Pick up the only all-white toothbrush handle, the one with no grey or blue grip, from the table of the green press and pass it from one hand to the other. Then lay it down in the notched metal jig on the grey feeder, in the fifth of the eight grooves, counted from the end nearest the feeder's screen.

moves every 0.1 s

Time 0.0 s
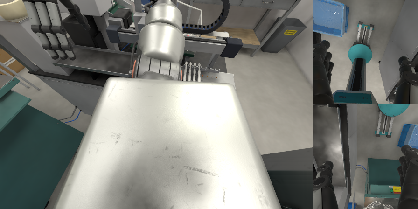C559 R441540331500600500493500400126t500425645i523574647m500574647r477574647e506501380 L374539257500600500507500600126t500576645i523426647m500426647r477426647e406510186 E414559

hold
E507499
E525495
E551490
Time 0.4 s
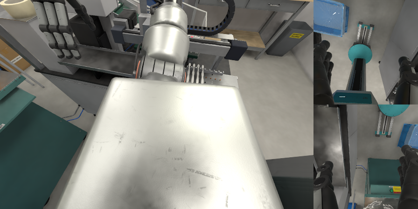C558 R447540334500600500487500401126t500425645i523574647m500574647r477574647e514501379 L376539264500600500513500599126t500576645i523426647m500426647r477426647e403510191 E417558

E580484
E608479
E631475
E649471
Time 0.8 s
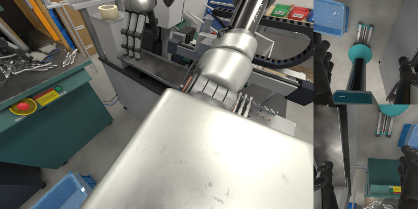C553 R499542345500600500443500418126t500425645i523574647m500574647r477574647e579503354 L403541316500600500557500582126t500576645i523426647m500426647r477426647e394512238 E445553

E661469
E665468
E663469
E653471
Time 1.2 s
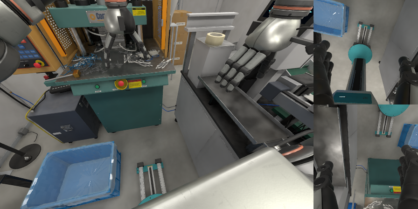C546 R566544322500600500406500467126t500425645i523574647m500574647r477574647e636505281 L471543354500600500594500533126t500576645i523426647m500426647r477426647e418514297 E481546

E636474
E614478
E586483
E555489
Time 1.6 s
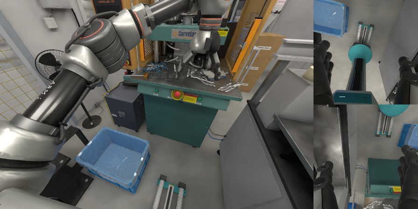C539 R605547270500600500403500523126t500425645i523574647m500574647r477574647e642507198 L543545348500600500597500477126t500576645i523426647m500426647r477426647e467516329 E514540

hold
hold
hold
hold
hold
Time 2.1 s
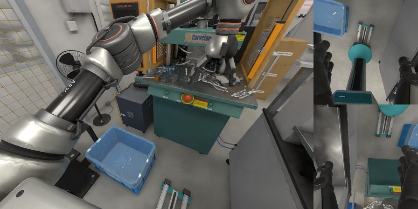C539 R607547263500600500404500529126t500425645i523574647m500574647r477574647e640508189 L550545345500600500596500470126t500576645i523426647m500426647r477426647e474517331 E517539

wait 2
R500498500 L500498500
R500494500e500494500 L500494500e500494500
R500488500e500488500 L500488500e500488500
R500483500e500483500 L500483500e500483500
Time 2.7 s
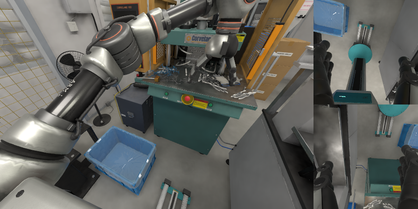C539 R607546263500600500404500529126t500425645i523574647m500574647r477574647e639507189 L550545345500600500596500470126t500576645i523426647m500426647r477426647e474517330 E517539

R500478500e499480500 L500478500e501480499
R500475500e498477500 L500475500e501478498
R500478500e499479500 L500478500e500479499
R500481500e500481500 L500480500e500480500
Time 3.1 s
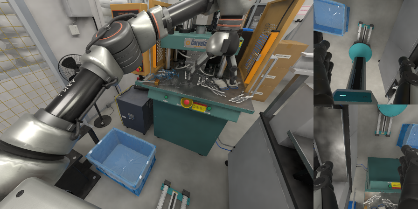C539 R607545263500600500404500530126t500425645i523574647m500574647r477574647e639507189 L550543345500600500596500470126t500576645i523426647m500426647r477426647e474516330 E517539

R500482500e501481500 L500482500e499481501
R500480500e500479500 L500480500e500480500
R500480500e500480500 L500480500e500480500
R499480499e500480500 L500480500e500480500
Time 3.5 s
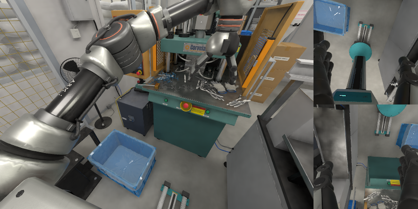C539 R607545263500600500404500529126t500425645i523574647m500574647r477574647e639507189 L550544345500600500596500470126t500576645i523426647m500426647r477426647e474516330 E517539

R500480500e500480500 L500480500e500480500
R500481500e500481500 L500481500e499481500
R500481500e500481500 L500481500e500481500
R500481500e500481500 L500481500e500481500
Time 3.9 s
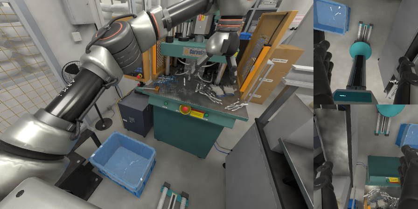C539 R607545263500600500404500529126t500425645i523574647m500574647r477574647e639507189 L550543345500600500596500470126t500576645i523426647m500426647r477426647e474516330 E517539

R500482500e500481500 L500482500e500481500
R500482500e500481500 L500482500e500481500
R500481500e500481500 L500481500e500481500
R500481500e501481500 L500482500e500481501
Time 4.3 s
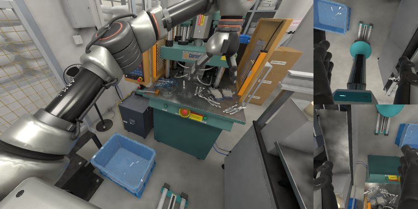C539 R607545263500600500404500529126t500425645i523574647m500574647r477574647e639506188 L550544345500600500596500470126t500576645i523426647m500426647r477426647e474515330 E517539

R500483500e502482500 L500483500e499482502
R500487500e502484500 L500486500e498484502
R500492500e501490500 L500492500e499490501
hold
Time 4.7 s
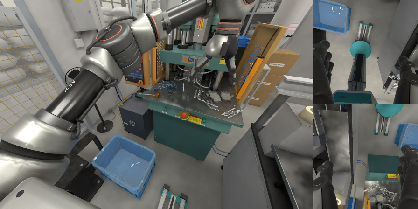C539 R607547263500600500404500529126t500425645i523574647m500574647r477574647e640508189 L550545345500600500596500470126t500576645i523426647m500426647r477426647e474517331 E517539

hold
hold
B503500495
B508499486
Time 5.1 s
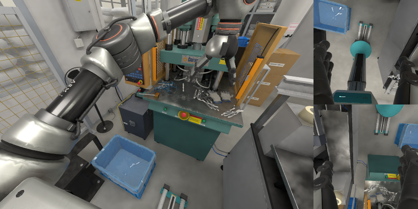C539 R607547263500600500404500529126t500425645i523574647m500574647r477574647e640508189 L550545345500600500596500470126t500576645i523426647m500426647r477426647e474517331 E517539

B515497474
B522497463
B529498452
B534498443
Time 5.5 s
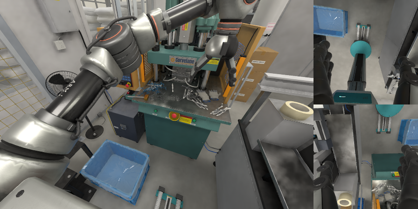C538 R607547263500600500404500529126t500425645i523574647m500574647r477574647e640508188 L550545345500600500596500470126t500576645i523426647m500426647r477426647e477517333 E517539

B539498436
B543500430
B545504426
B546506424
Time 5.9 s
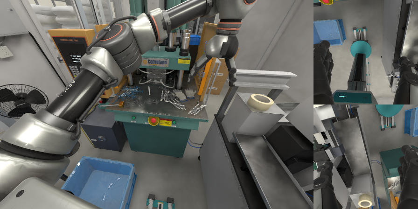C539 R607547263500600500404500529126t500425645i523574647m500574647r477574647e639508189 L550545345500600500596500470126t500576645i523426647m500426647r477426647e474517331 E517539

B547508423
B545511425
B541513428
B537514434
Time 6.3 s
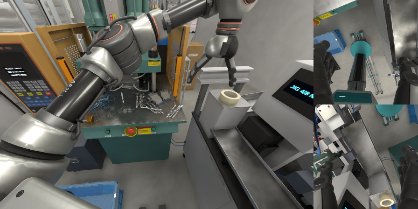C539 R607547263500600500404500529126t500425645i523574647m500574647r477574647e639508188 L550545345500600500596500470126t500576645i523426647m500426647r477426647e474517330 E517539

B533514441
B527513449
B521512458
B515509469
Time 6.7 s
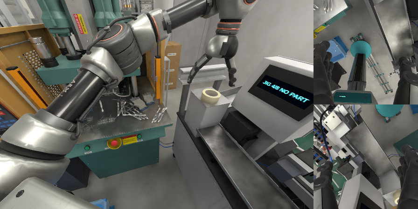C539 R607547263500600500404500529126t500425645i523574647m500574647r477574647e639508188 L550545345500600500596500470126t500576645i523426647m500426647r477426647e474517330 E517539

B509506481
hold
hold
hold
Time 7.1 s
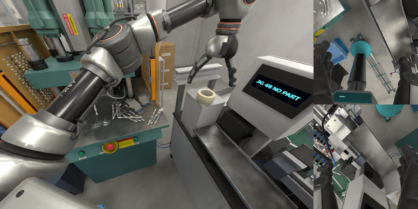C539 R607547263500600500404500529126t500425645i523574647m500574647r477574647e640508188 L550545345500600500596500470126t500576645i523426647m500426647r477426647e474517330 E517539

hold
hold
hold
hold
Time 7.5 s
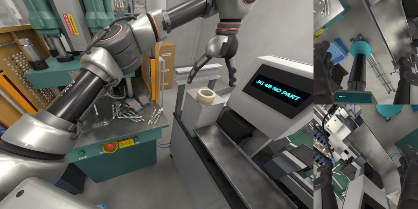C539 R607547263500600500404500529126t500425645i523574647m500574647r477574647e639508188 L550545345500600500596500470126t500576645i523426647m500426647r477426647e474517330 E517539

hold
hold
hold
hold
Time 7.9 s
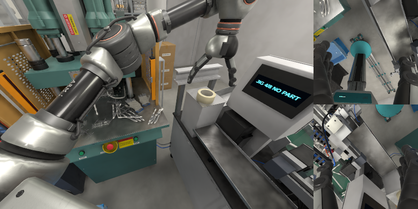C539 R607547263500600500404500529126t500425645i523574647m500574647r477574647e639508189 L550545345500600500596500470126t500576645i523426647m500426647r477426647e474517331 E517539

Li500495498r500495498
Li500487494r500487494
Li500477487r500477487
hold
Li500485489r500485489
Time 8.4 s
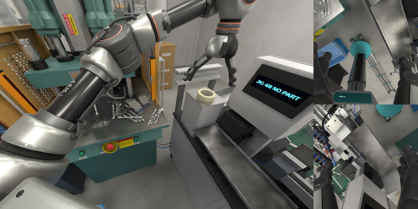C539 R607547263500600500404500529126t500425645i523574647m500574647r477574647e640508189 L550545345500600500596500470126t500576645i523406636m500426647r477406636e474517330 E517539

Li500491493r500491493
hold
hold
hold
Ri500505498r500505498
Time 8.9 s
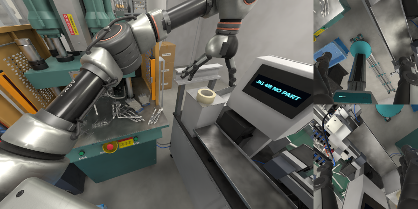C539 R607547263500600500404500529126t500425645i523574647m500574647r477574647e639508189 L550545345500600500596500470126t500576645i523398629m500426647r477398629e474517330 E517539

Ri500514493r500514493
Ri500523487r500523487
hold
Ri500513491r500513491
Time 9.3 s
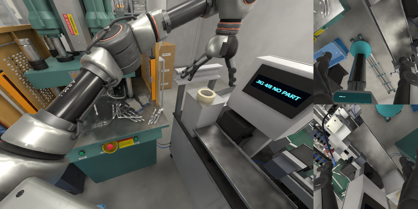C539 R607547263500600500404500529126t500425645i523595635m500574647r477595635e639508189 L550545345500600500596500470126t500576645i523398629m500426647r477398629e474517330 E517539

Ri500509493r500509493
hold
hold
Rt500503500m500498500 L490504502501499500500t500497500m500503500e487497504
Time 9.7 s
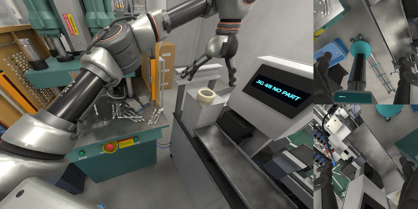C539 R607547263500600500404500529126t500425645i523603629m500574647r477603629e639508189 L550545345500600500596500471126t500575645i523398629m500426647r477398629e474517330 E517539

Rt500508500m500492500 L479508505502498501500t500492500m500509500e473493507
Rt500512500m500488500 L468511508503497501500t500488500m500512500e463490509
Rt500511500m500489500 L461513510504495501500t500489500m500511500e458494510
Rt500509499m500490499 L457515510504495501500t500491500m500511500e455501511
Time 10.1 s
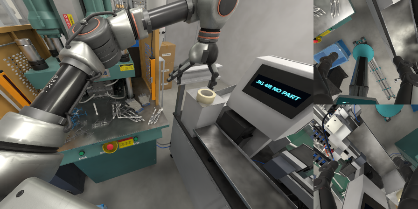C539 R607547263500600500404500529106t500437645i523603629m500561647r477603629e640508189 L535551349498600506597503476106t500563646i523398629m500440647r477398629e459514334 E517539

Rt500507499m500489499 L455517511504495501500t500493500m500511500e454504510
Rt500506500m500489500 L454517512504495502500t500494500m500511500
Rt500506500m500488499 L453517512504495502500t500494499m500511500
Rt500507500m500487494 L454517511505495502500t500493499m500511495
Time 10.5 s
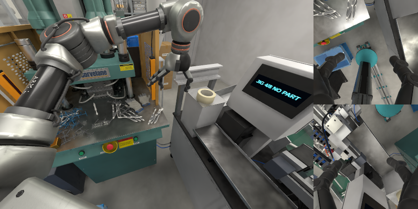C539 R607547263500600500404500529085t500443645i523603629m500546646r477603629e639508188 L514559354496599513599506484085t500556645i523398629m500453647r477398629e438516338 E517539

Rt500508500m500488490 L454518511505494502500t500492499m500511491
Rt500509500m500487486 L454518512504494502500t500492499m500512485
Rt500509498m500489490 L454518512504494503500t500491498m500511488
Rt500509495m500489494 L454517513505495503500t500491495m500511493
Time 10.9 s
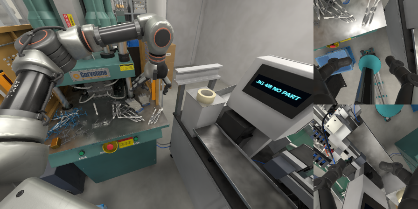C539 R607547263500600500404500529062t500451645i523603629m500531633r477603629e640508188 L497566359493598519599509493063t500548644i523398629m500468633r477398629e419520338 E517539

Rt500510491m500490498 L454517513505495502500t500490492m500511498
Rt500510488m500494499 L454518513505494502500t500490488m500506499e462508490
Rt500512488m500496500 L455518513505494502500t500488488m500505499
Rt500510492m500498500 L455518513505495502500t500490492m500503500
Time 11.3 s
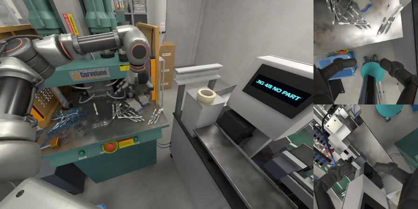C539 R607546263500600500404500529040t500465633i523603629m500523631r477603629e640508189 L476573365488596526599511502040t500534633i523398629m500477631r477398629e402524333 E517539

Rt500508496 L455518513505495502500t500493496
Rt500506499 L455518513505494502500t500494499
Rt500505500 L455519514505494502500t500495500
Rt500505500m500498499 L455519514505494502500t500496500m500502499e470512483
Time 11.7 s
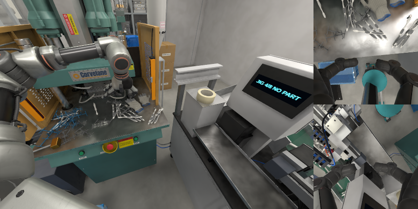C539 R607546263500600500404500529029t500474629i523603629m500521631r477603629e640508188 L453583372483593532598513512029t500526629i523398629m500479631r477398629e386531327 E517539

Rt500506499i500498502m500494497r500498502 L455519514505494502500t500495499i500502502m500506497r500502502e472511482
Rt500501500i500499500m500499500r500499500 L456518515505494502500t500499500i500500499m500500499r500500499
Rt500501499i500499501m500497499r500499501 L456519516506494502500t500498499i500501501m500503499r500501501
Rt500500501i500502498m500503501r500502498 L456520516506494502500t500499501i500499499m500497502r500499499
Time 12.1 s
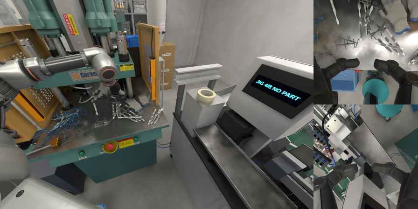C539 R607547263500600500404500529023t500477628i523600632m500518630r477600632e640508189 L434592379478590538596515522024t500523628i523400631m500482629r477400631e374538319 E517539

L456520516505495502500i500497497r500497497
Rm500503501 L457519517505495502500i500498498m500497501r500498498
L457520517506494502500i500498498r500498498
L458520518506494502500i500497497r500497497
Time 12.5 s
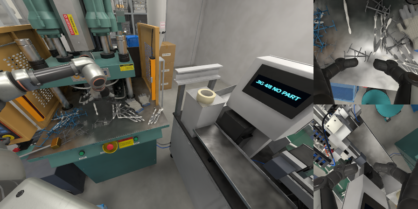C539 R607547263500600500404500529026t500477629i523601631m500521630r477601631e640508189 L414600386472586542594515531026t500522629i523400631m500479631r477400631e366544311 E517539

L458521519506494502500
L459521520506494502500
L459522521506495502500
L460522523506495501500
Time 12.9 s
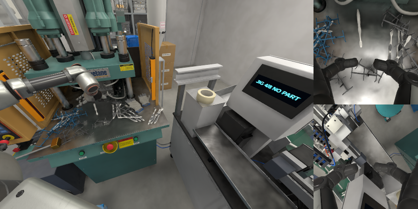C539 R607547263500600500404500529026t500477629i523601631m500521630r477601631e640508189 L396610396466582547590515540026t500522629i523400631m500479631r477400631e362549307 E517539

L462522525506494501500
L464523527506494502500
L467523528506495502500
L473521527505496501500e509502512
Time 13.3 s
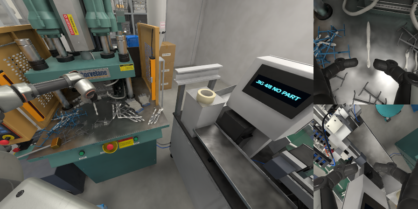C539 R607547263500600500404500529026t500477629i523601631m500521630r477601631e640508189 L380620407460577549586513549026t500522629i523400631m500479631r477400631e363552308 E517539

L481518525504496501500
L488513521503497501500
L494510516503499501500
L498505509
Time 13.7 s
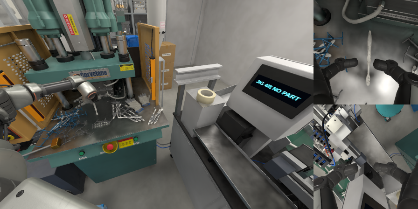C539 R607547263500600500404500529026t500477629i523601631m500521630r477601631e639508188 L375626415457575551584512552026t500522629i523400631m500479631r477400631e367553314 E517539

hold
hold
hold
L500506501497499498500
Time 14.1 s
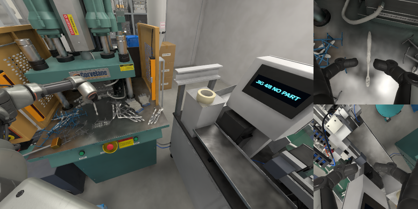C539 R607547263500600500404500529026t500477629i523601631m500521630r477601631e640508189 L375626416458575551584512552026t500522629i523400631m500479631r477400631e368553314 E517539

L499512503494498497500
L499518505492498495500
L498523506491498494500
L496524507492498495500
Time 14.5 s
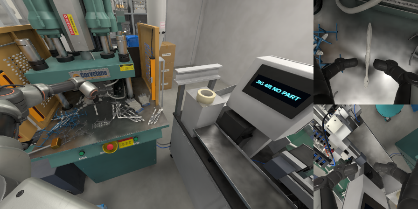C539 R607547263500600500404500529026t500477629i523601631m500521630r477601631e640508189 L374635418462584540583513554026t500522629i523400631m500479631r477400631e372556319 E517539

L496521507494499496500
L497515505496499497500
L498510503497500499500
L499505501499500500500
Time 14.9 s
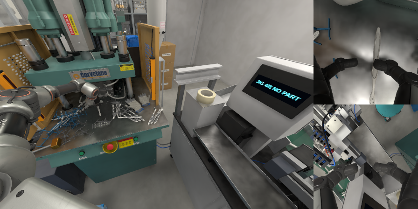C539 R607547263500600500404500529026t500477629i523601631m500521630r477601631e640508189 L373641420464587534583513554026t500522629i523400631m500479631r477400631e378560324 E517539

L499501500
hold
hold
L504489498501501500500
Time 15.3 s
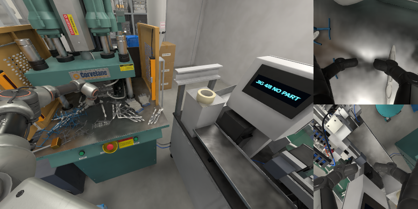C539 R607547263500600500404500529026t500477629i523601631m500521630r477601631e640508189 L373641420464587534583513554026t500522629i523400631m500479631r477400631e378560324 E517539

L510478495503501501500
L519472489506502504500
L526472485508503505500
L528480484509503505500
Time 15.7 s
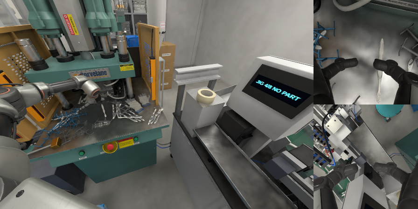C539 R607547263500600500404500529026t500477629i523601631m500521630r477601631e640508189 L380630415462582543584512552026t500522629i523400631m500479631r477400631e372554319 E517539

L527490486508502505500e495493494
L521496490506501504500e499493498
L514499494504501502500e499497498
L507500497
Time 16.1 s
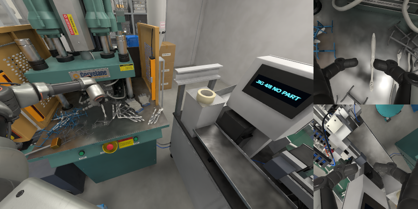C539 R607547263500600500404500529026t500477629i523601631m500521630r477601631e639507188 L390627410459575552585512551026t500522629i523400631m500479631r477400631e370552316 E517539

hold
hold
hold
L501506501497500499500
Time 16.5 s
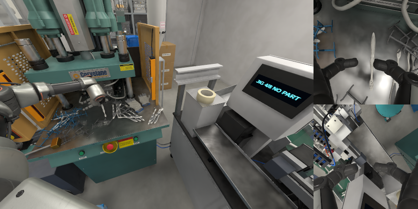C539 R607547263500600500404500529026t500477629i523601631m500521630r477601631e639508189 L390627410459575551585512551026t500522629i523400631m500479631r477400631e370552317 E517539

L503511502494499497500
L505516505492499496500
L505520507491499495500
L503521507492499495500
